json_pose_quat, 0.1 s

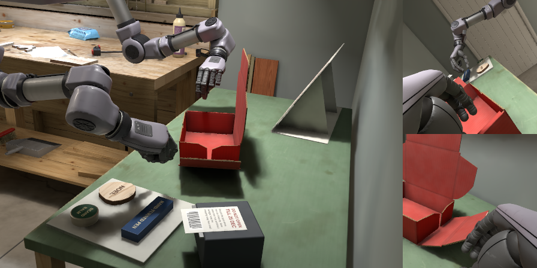R 504 -297 97, -2 46 -89, 89 41 19, 19, tips 15 30 124, 22 64 126, 5 64 126, -11 40 66, -27 37 60. L 477 127 123, 1 -34 -94, -4 94 -34, 32, tips 15 -23 124, 23 -70 125, 5 -70 125, -11 -40 66, -27 -38 60. Base. Camera 850 -1063 515, -27 88 -39, 95 32 5
{"right": {"position": [0.504, -0.297, 0.097], "rotation": [0.133, -0.505, -0.830, -0.195], "gripper": 0.019, "thumb": [0.015, 0.030, 0.124], "index": [0.022, 0.064, 0.126], "middle": [0.005, 0.064, 0.126], "ring": [-0.011, 0.040, 0.066], "little": [-0.027, 0.037, 0.060]}, "left": {"position": [0.477, 0.127, 0.123], "rotation": [0.004, -0.019, 0.985, -0.174], "gripper": 0.032, "thumb": [0.015, -0.023, 0.124], "index": [0.023, -0.070, 0.125], "middle": [0.005, -0.070, 0.125], "ring": [-0.011, -0.040, 0.066], "little": [-0.027, -0.038, 0.060]}, "base": [0.000, 0.000, 0.000]}

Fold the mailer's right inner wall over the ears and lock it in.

{"right": {"position": [0.506, -0.299, 0.098], "rotation": [0.132, -0.505, -0.831, -0.194], "gripper": 0.020, "thumb": [0.015, 0.029, 0.125], "ring": [-0.011, 0.040, 0.065], "little": [-0.027, 0.037, 0.059]}, "left": {"position": [0.478, 0.125, 0.124], "rotation": [0.005, -0.018, 0.984, -0.175], "thumb": [0.016, -0.023, 0.124], "middle": [0.005, -0.071, 0.125], "ring": [-0.012, -0.041, 0.065], "little": [-0.027, -0.038, 0.059]}, "base": [0.012, -0.035, 0.063]}
